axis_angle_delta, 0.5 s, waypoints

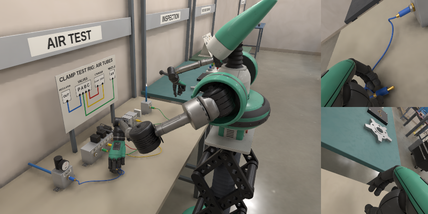R 442 -501 121, 1 -1 -100, -26 -97 1, 24, tips 15 27 124, 24 67 126, 7 66 125, -10 41 66, -22 39 59. L 459 274 19, 0 -1 -100, 35 -94 1, 19, tips 15 -31 124, 23 -64 125, 6 -65 125, -10 -40 66, -21 -39 59. Base. Camera -124 1016 798, 38 -82 -44, -90 -43 1

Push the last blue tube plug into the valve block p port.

right position: 0.0 0.0 0.0; gripper: 2.4; thumb: 0.0 0.0 0.0; index: 0.0 0.0 0.0; middle: 0.0 0.0 0.0; ring: 0.0 0.0 0.0; little: 0.1 0.0 0.0
left position: -0.1 0.0 -0.7; rotation: 0.93 0.19 -0.33 0.1; gripper: 1.4; thumb: 0.0 0.1 0.1; index: 0.0 0.2 0.1; middle: 0.0 0.2 0.1; ring: 0.0 0.0 0.0; little: 0.0 0.0 0.0
base: 0.0 0.0 0.0
